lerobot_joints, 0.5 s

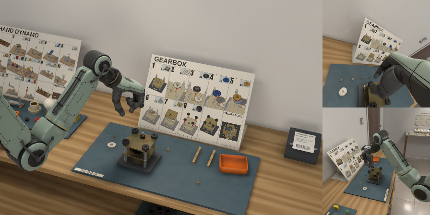R joints 30 18 116 -7 -96 8, 563 -285 1051, 1 0 -100, 75 -66 1, 9, tips 20 34 146, 22 72 147, 8 52 88, -13 48 78. Torso joints 736. Camera -777 -712 1944, 83 19 -53, 25 -97 4
{"j1.pos": 30.1, "j2.pos": 17.6, "j3.pos": 115.6, "j4.pos": -6.6, "j5.pos": -96.1, "j6.pos": 8.5, "grip.pos": 7, "thumb_x.pos": 20.1, "thumb_y.pos": 34.4, "thumb_z.pos": 146.5, "index_x.pos": 21.6, "index_y.pos": 71.8, "index_z.pos": 147.2, "middle_x.pos": 7.9, "middle_y.pos": 52.4, "middle_z.pos": 87.8, "ring_x.pos": -13.2, "ring_y.pos": 48.1, "ring_z.pos": 78.3, "t1.pos": 735.7}

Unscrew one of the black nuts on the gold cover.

{"j1.pos": 36.2, "j2.pos": 13.4, "j3.pos": 114.9, "j4.pos": -15.0, "j5.pos": -93.0, "j6.pos": 19.2, "grip.pos": 19, "thumb_x.pos": 19.1, "thumb_y.pos": 27.0, "thumb_z.pos": 148.6, "index_x.pos": 19.5, "index_y.pos": 85.3, "index_z.pos": 149.5, "middle_x.pos": 7.8, "middle_y.pos": 52.4, "middle_z.pos": 90.0, "ring_x.pos": -13.2, "ring_y.pos": 49.1, "ring_z.pos": 79.4, "t1.pos": 735.7}
